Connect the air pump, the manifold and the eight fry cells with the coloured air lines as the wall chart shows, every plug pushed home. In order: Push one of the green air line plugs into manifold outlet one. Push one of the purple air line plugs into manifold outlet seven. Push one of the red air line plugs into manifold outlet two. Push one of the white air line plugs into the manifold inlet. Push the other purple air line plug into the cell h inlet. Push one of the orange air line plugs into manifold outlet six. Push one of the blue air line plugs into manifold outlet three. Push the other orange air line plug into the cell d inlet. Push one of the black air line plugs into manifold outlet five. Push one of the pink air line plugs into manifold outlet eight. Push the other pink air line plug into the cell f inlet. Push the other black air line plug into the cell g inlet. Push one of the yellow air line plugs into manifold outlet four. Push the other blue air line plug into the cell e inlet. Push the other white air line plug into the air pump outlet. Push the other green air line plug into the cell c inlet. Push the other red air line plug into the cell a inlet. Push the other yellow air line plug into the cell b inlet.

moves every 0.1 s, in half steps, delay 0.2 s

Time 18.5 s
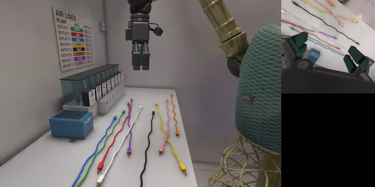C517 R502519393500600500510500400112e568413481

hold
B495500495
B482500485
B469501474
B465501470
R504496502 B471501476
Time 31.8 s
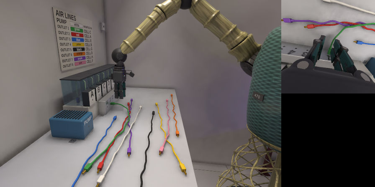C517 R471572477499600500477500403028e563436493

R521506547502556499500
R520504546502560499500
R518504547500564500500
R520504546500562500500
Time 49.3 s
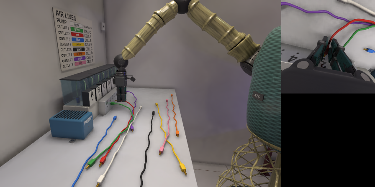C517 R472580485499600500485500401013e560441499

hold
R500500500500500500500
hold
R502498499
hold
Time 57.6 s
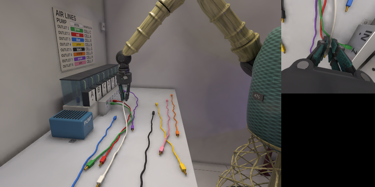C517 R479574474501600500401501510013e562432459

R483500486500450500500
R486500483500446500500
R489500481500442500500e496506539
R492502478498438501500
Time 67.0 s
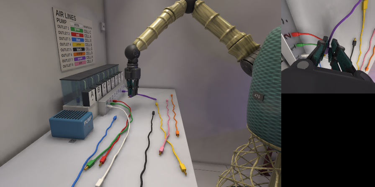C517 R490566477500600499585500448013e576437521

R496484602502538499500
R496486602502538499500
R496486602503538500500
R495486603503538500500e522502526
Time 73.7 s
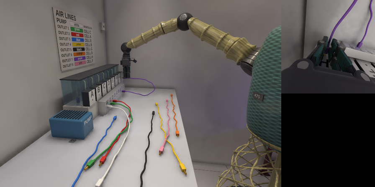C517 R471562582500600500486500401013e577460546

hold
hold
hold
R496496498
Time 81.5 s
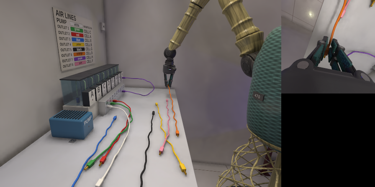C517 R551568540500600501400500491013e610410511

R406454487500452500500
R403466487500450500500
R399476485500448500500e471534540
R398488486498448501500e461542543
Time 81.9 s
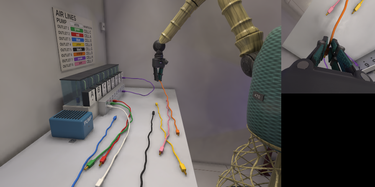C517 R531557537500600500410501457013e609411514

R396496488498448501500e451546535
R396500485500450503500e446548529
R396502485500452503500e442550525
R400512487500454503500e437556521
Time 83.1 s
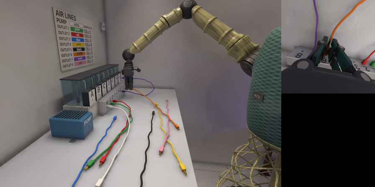C517 R480575531501600500485500401013e575445530

hold
R502500499
hold
R499498498
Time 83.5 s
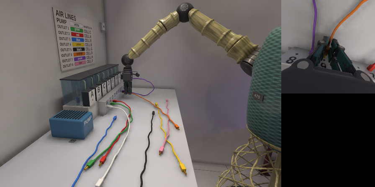C517 R478582531500600500486500401013e572449530

R493498498
R486498496
R482502497
R483504501
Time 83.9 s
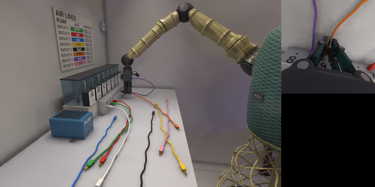C517 R478582531500600500486500401013e571449529

R488502502
R492500499
hold
hold
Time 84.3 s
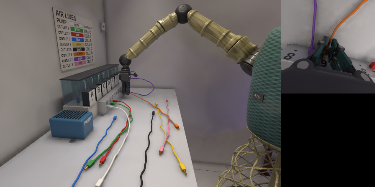C517 R475582531500600500486500401013e569451529

R497500500
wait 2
R492500499
R486500502
R480500501
R476500502
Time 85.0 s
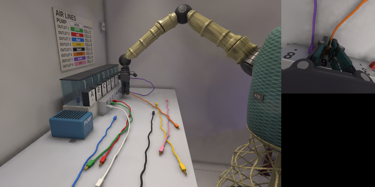C517 R473582531500600500486500401013e569451528

hold
R487500500500500503500
hold
hold
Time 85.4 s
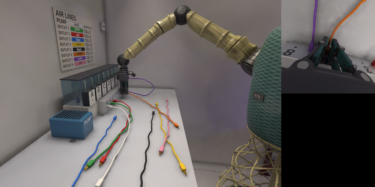C517 R471582531501600500486500401013e567453528

R493500501
R497500500500500503515
hold
hold
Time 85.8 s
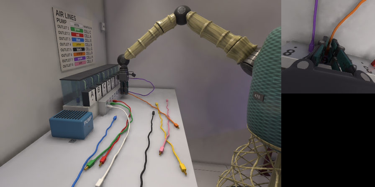C517 R471582531501600500486500401013e567453528

hold
R504494499
R517474499
R527450495501502502500e535462507
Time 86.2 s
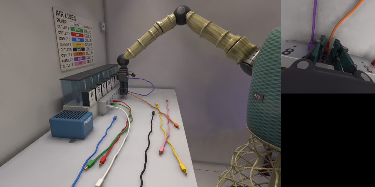C517 R471582531500600500486500401028e567453528

R530422493500506500500
R528406490500514500532
R514406476500524500500
R501418455500532497500
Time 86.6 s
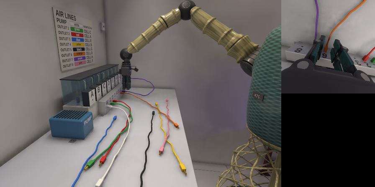C517 R476572531500600500484500401028e574445529

R494458427500538497500
R489498402500540500500e474476425
R487518394500544500500e465484417
R487522394499548498500e461488410
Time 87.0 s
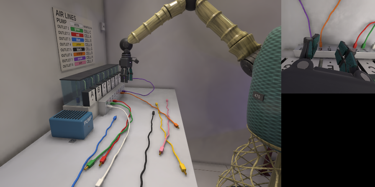C517 R477556521500600500462500408060e578434519

R487522394500550500500e463492406
R490522394500550500500
R490524394498552501500
R488522395498552501500
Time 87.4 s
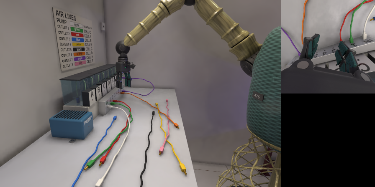C517 R474562495500600501428501431060e570431499

R488522395498550501500
R488522395500548500500
R488524395500548500500
R488524395498546501500e483516410
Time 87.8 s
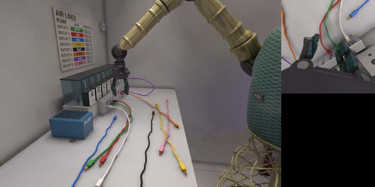C517 R472567472500600500407500464060e564431475

R490524397498540501500
R491522401498536501500
R491516417500532500500
R493512438500526500500
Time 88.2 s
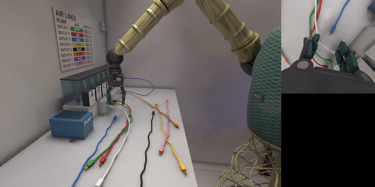C517 R469573449500600501400500497060e560435453

R497508469497516500500
hold
R500498500
hold
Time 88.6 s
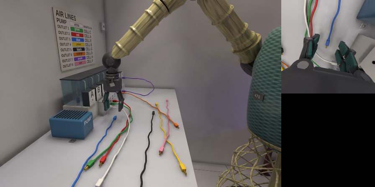C517 R468575438501600500401500514060e558438440

hold
hold
R500522500500498500467
R500546500501496502500
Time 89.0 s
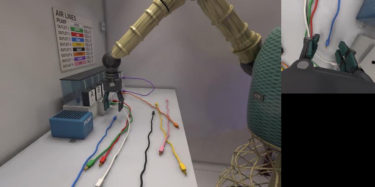C517 R468575437500600500401500514060e558438441

R499562498
R499560498500498500500
R499548498
R499532498
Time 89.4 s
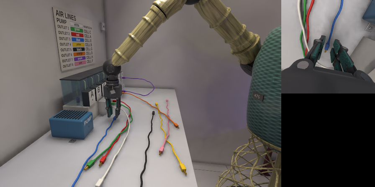C517 R468585437500600500401500512027e555443440

R502516499
hold
R503504500500500500490
R501504502500500500473
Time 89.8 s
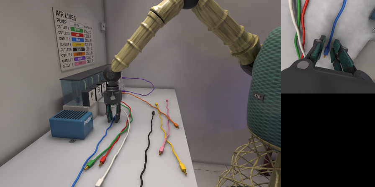C517 R468591437500600500401500512027e552447440

hold
R500504500
hold
hold
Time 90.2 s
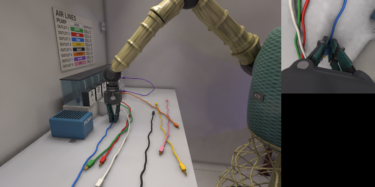C517 R468591437500600500401500512013e552447440

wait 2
R500476500e509486508
R500450503500498500500e520470512
R503434513500484500500
R506434526500470500500
R507452546500460500500
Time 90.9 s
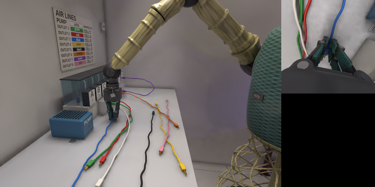C517 R468586437500600500401500511013e554444442

R510468565500452500500
R512484574500446500500
R511492576502442499500
R513498575502438499500
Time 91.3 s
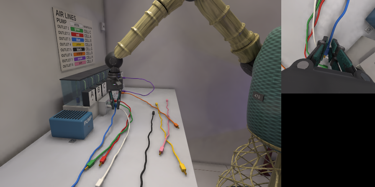C517 R469575445500600500401500486013e558436454

R512498574502438499500e508498600
R513496575500438500500e512502602
R513496575500438500500e514504595
R512496574502438499500
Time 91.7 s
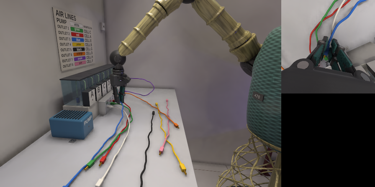C517 R472574464500600500421500439013e560435474

R512496574502442499500
R513500575500448500500
R512504574500454500500
R504518567502464499500
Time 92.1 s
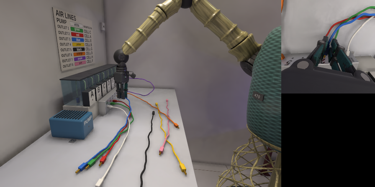C517 R474573480500600500457500410013e564436495

R495532556502476499500
R488540533500488500500
R487538513e482530513
R493522501e487518503
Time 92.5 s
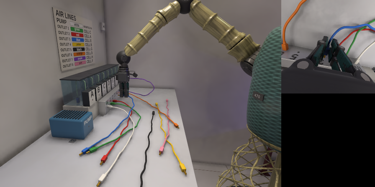C517 R475577495501600500484500401013e565441509

R497506497501500502500
hold
R502498499
hold
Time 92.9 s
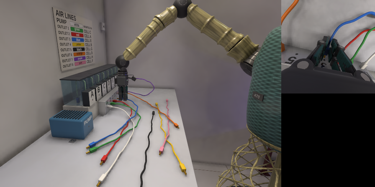C517 R473582497500600500486500401013e562445511

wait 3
R497498497
R493498495
R492500496
R490500498
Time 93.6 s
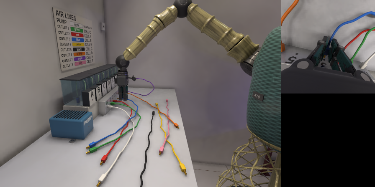C517 R473582497500600500485500401013e562445510

R487502500
R486504502
R488502502
R493498501
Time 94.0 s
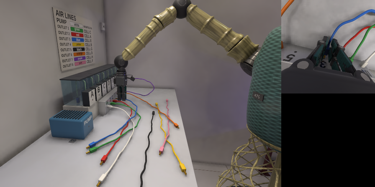C517 R471582496500600500485500401013e561446510

hold
hold
hold
R490498501
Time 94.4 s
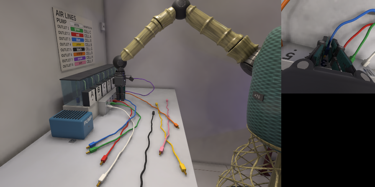C517 R469583497500600500485500401013e560447510

R486498502
R478500502
R478500502
R480500501
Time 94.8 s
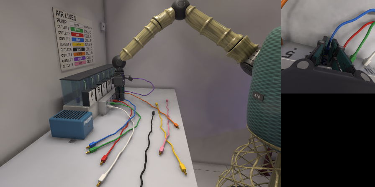C517 R468583497501600500485500401013e559448509

hold
R488500502
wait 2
R493500501
R497500500500500503515
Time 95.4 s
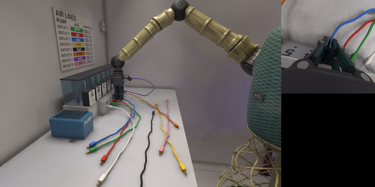C517 R467582497501600500486500401013e558450509

R499500498
hold
hold
R502494499
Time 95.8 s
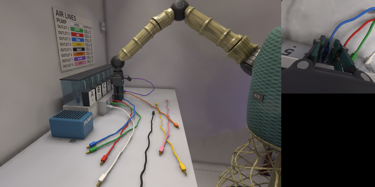C517 R466583497501600500486500401028e559449509

R513474497
R529454494500498500500
R549444478500492500500e545450507
R563448460500482500532e551446505
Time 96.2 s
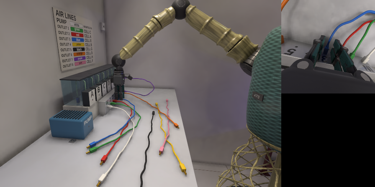C517 R468579497500600500486500401028e560447509

R569470448500470500500e543454501
R570492437502460499500e531466500
R570504431502452499500e524476501
R570506431499446498500
